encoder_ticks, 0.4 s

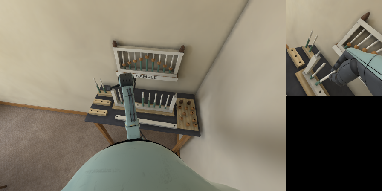R joints -1 20 110 2 -90 -2, 678 31 1031, 6 0 -100, 100 5 6, 0, tips 20 41 149, 22 65 151, 8 54 76, -13 52 68. Torso joints 715. Base. Head -9 53. Camera 104 -12 1687, 60 -10 -79, -16 -99 0
2041,2280,3298,2065,1025,2029,0,20,41,149,22,65,151,8,54,76,-13,52,68,715,0,0,2048,1944,2646

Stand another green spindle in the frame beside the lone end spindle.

2041,2275,3294,2065,1035,2029,0,21,53,145,23,54,147,8,53,77,-13,52,68,715,0,0,2048,1945,2647
